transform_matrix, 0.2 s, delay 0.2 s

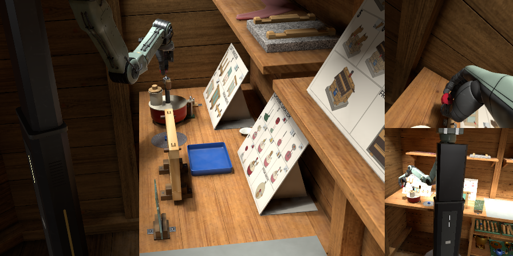R 536 448 198, -1 0 -100, 50 87 0, 24, tips 20 33 149, 31 76 150, 8 76 150, -13 52 68. Base. Camera -329 -1539 954, 40 80 -44, 88 -47 -4
matrix: -0.866 0.501 -0.006 0.536 0.501 0.866 0.002 0.448 0.006 -0.001 -1.000 0.198; gripper: 0.024; thumb: 0.020 0.033 0.149; index: 0.031 0.076 0.150; middle: 0.008 0.076 0.150; ring: -0.013 0.052 0.068
base: 0.000 0.000 0.000

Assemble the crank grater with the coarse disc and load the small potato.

matrix: -0.954 0.301 -0.011 0.504 0.301 0.954 -0.009 0.350 0.007 -0.012 -1.000 0.254; gripper: 0.010; thumb: 0.021 0.052 0.143; index: 0.029 0.065 0.147; middle: 0.008 0.069 0.147
